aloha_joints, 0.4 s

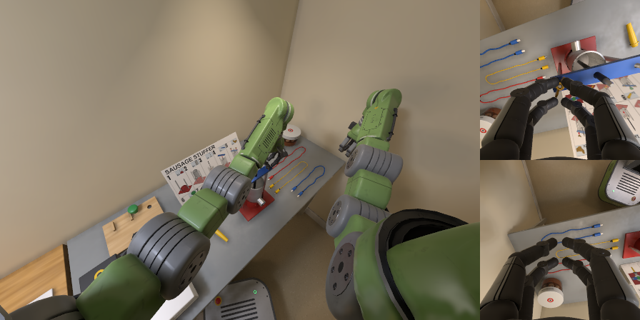R joints 42 57 29 19 132 132 -19, 541 -613 279, 0 0 -100, -32 95 0, 6, tips 18 -11 146, 18 11 147, -18 11 146, -18 -11 146. L joints -42 70 -2 39 128 137 92, 548 -230 276, 0 0 -100, -20 98 0, 3, tips 19 10 146, 18 -9 146, -18 -10 146, -18 10 146. Torso joints 833. Base. Camera 113 -19 818, 65 -12 -75, -18 -98 0
[-0.740, 1.223, -0.032, 0.683, 2.239, 2.392, 1.603, 0.02, 0.019, 0.010, 0.146, 0.018, -0.009, 0.146, -0.018, -0.010, 0.146, -0.018, 0.010, 0.146, 0.736, 0.987, 0.512, 0.331, 2.302, 2.307, -0.336, 0.05, 0.018, -0.011, 0.146, 0.018, 0.011, 0.147, -0.018, 0.011, 0.146, -0.018, -0.011, 0.146, 0.833, 0.000, 0.000, 0.000]

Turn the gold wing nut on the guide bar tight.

[-0.741, 1.227, -0.108, 0.734, 2.269, 2.344, 2.565, 0.03, 0.019, 0.010, 0.146, 0.018, -0.010, 0.146, -0.018, -0.010, 0.146, -0.018, 0.010, 0.146, 0.736, 0.988, 0.512, 0.331, 2.302, 2.307, -0.336, 0.05, 0.018, -0.011, 0.146, 0.018, 0.011, 0.147, -0.018, 0.011, 0.147, -0.018, -0.011, 0.146, 0.833, 0.000, 0.000, 0.000]
